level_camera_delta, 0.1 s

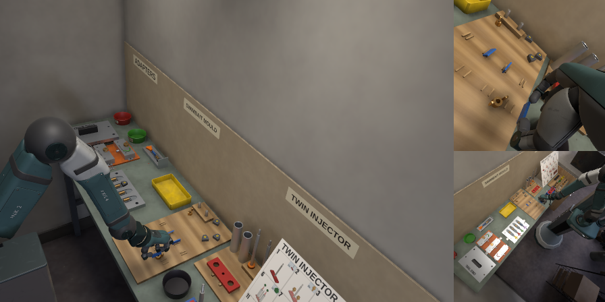R -118 991 796, 0 100 1, 83 0 56, 17, tips 17 24 107, 18 68 108, 7 44 64. Base. Camera 1069, 7 57 82, 99 -12 0

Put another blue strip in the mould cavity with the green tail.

R500500500500500500485t500503499i501495498m500500500 B506500500
